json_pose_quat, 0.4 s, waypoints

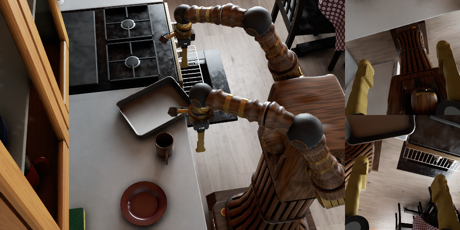R 410 -429 1102, 0 1 -100, 0 -100 -1, 100. L 430 4 1186, 0 0 -100, 0 -100 0, 100. Camera 615 692 2330, -8 -56 -83, -99 14 0
{"right": {"position": [0.410, -0.429, 1.102], "rotation": [0.003, -1.000, 0.000, 0.001], "gripper": 0.100}, "left": {"position": [0.430, 0.004, 1.186], "rotation": [0.002, -1.000, 0.000, 0.000], "gripper": 0.100}}

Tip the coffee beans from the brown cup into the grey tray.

{"right": {"position": [0.411, -0.428, 1.070], "rotation": [0.002, -1.000, 0.000, 0.000]}, "left": {"position": [0.431, 0.005, 1.155]}}
